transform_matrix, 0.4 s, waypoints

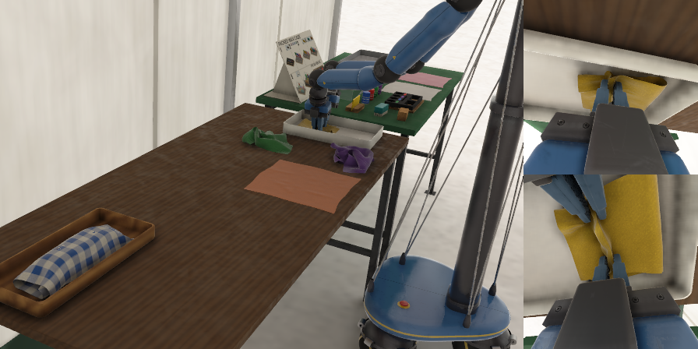R 570 -142 824, 0 26 -97, 100 -2 -1, 13. L 562 -53 829, -1 -26 -97, 100 -2 0, 12. Base. Camera -96 2235 1632, 33 -86 -40, -92 -39 7
right matrix: 0.024 1.000 0.000 0.570 0.966 -0.023 0.256 -0.142 0.256 -0.007 -0.967 0.824; gripper: 0.013
left matrix: 0.021 1.000 -0.009 0.562 0.965 -0.023 -0.261 -0.053 -0.261 -0.003 -0.965 0.829; gripper: 0.012
base: 0.000 0.000 0.000

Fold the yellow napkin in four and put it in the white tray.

right matrix: 0.024 1.000 -0.001 0.564 0.966 -0.023 0.256 -0.142 0.256 -0.007 -0.967 0.824; gripper: 0.024
left matrix: 0.019 1.000 -0.012 0.555 0.966 -0.022 -0.259 -0.053 -0.259 -0.006 -0.966 0.828; gripper: 0.021
